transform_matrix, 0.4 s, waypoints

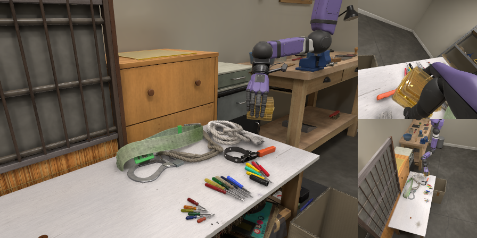R 389 -25 170, 1 1 -100, 86 52 1, 76, tips 15 2 122, 22 93 122, 4 94 123, -13 94 119, -28 89 104. Base. Camera 1203 487 473, -59 -73 -34, -77 64 -3
matrix: -0.516 0.856 0.008 0.389 0.856 0.516 0.006 -0.025 0.001 0.009 -1.000 0.170; gripper: 0.076; thumb: 0.015 0.002 0.122; index: 0.022 0.093 0.122; middle: 0.004 0.094 0.123; ring: -0.013 0.094 0.119; little: -0.028 0.089 0.104
base: 0.000 0.000 0.000

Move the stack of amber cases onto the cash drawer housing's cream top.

matrix: -0.242 0.970 0.006 0.362 0.970 0.242 -0.002 -0.063 -0.004 0.006 -1.000 0.185; gripper: 0.062; thumb: 0.016 0.026 0.121; index: 0.021 0.083 0.123; middle: 0.004 0.088 0.123; ring: -0.013 0.093 0.120; little: -0.028 0.090 0.105
